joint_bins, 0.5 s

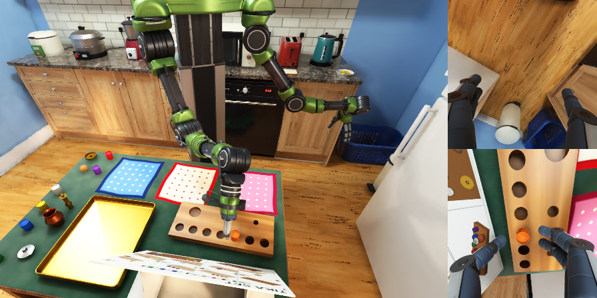R joints -13 34 80 -26 -83 -142, 698 -122 893, 0 0 -100, -88 48 0, 52, tips 0 -35 145, 12 34 146, -12 34 147. L joints 65 31 64 -38 -110 -74, 253 740 772, 0 0 -100, -100 0 0, 126, tips 0 75 145, 12 -74 147, -12 -74 147. Torso joints 561. Base. Camera 1066 -264 1534, -74 25 -63, 32 95 0

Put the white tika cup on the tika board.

151 97 192 128 99 114 108 128 128 128 128 128 128 128 128 128 128 128 127 128 128 128 255 128 128 128 128 128 128 128 128 128 128 128 128 128
